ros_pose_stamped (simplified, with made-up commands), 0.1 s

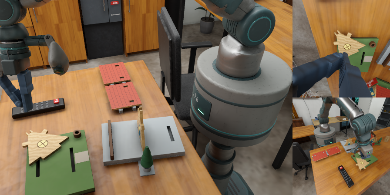R 745 81 142, 7 29 -96, -95 31 2, 0. Base. Camera 601 693 608, -24 -74 -63, -95 30 0
pose: {position: {x: 0.7449, y: 0.0812, z: 0.1420}, orientation: {x: -0.578, y: 0.802, z: 0.095, w: 0.115}}
gripper: {position: 0.0000}
base: {forward: 0.0000, left: 0.0000, turn_left: 0.000}

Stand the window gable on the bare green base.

pose: {position: {x: 0.7521, y: 0.0707, z: 0.1255}, orientation: {x: -0.671, y: 0.729, z: 0.087, w: 0.097}}
gripper: {position: 0.0300}
